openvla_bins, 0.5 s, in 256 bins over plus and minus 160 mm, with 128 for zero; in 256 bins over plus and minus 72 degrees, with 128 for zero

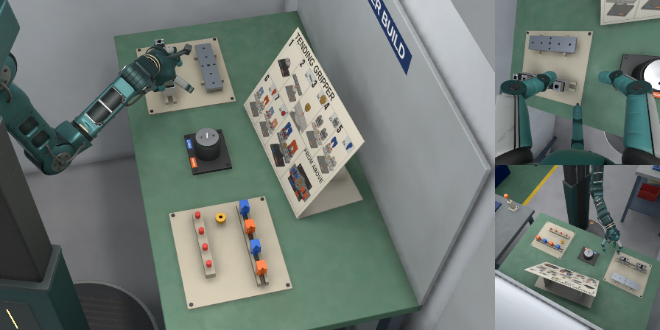R -196 -234 1926, 31 18 93, -12 98 -15, 76, tips 0 -46 153, 40 23 152, -40 23 152. Base. Camera 1548, 2 -60 -80

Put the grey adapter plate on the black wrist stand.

128 128 128 128 128 128 132 128 128 128 128 128 128 128 128 128 239 124 120
